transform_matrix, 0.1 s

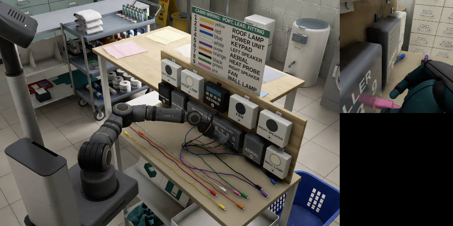R 587 -300 73, 58 -27 -77, -41 -91 1, 9, tips 12 24 104, 13 54 105, 6 37 58. Base. Camera -547 -762 1054, 68 48 -56, 57 -82 -1
matrix: 0.701 -0.408 0.584 0.587 -0.309 -0.913 -0.266 -0.300 0.642 0.006 -0.767 0.073; gripper: 0.009; thumb: 0.012 0.024 0.104; index: 0.013 0.054 0.105; middle: 0.006 0.037 0.058
base: 0.000 0.000 0.000

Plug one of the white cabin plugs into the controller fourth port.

matrix: 0.778 -0.323 0.539 0.561 -0.220 -0.944 -0.248 -0.297 0.589 0.074 -0.805 0.092; gripper: 0.008; thumb: 0.012 0.025 0.104; middle: 0.006 0.037 0.060
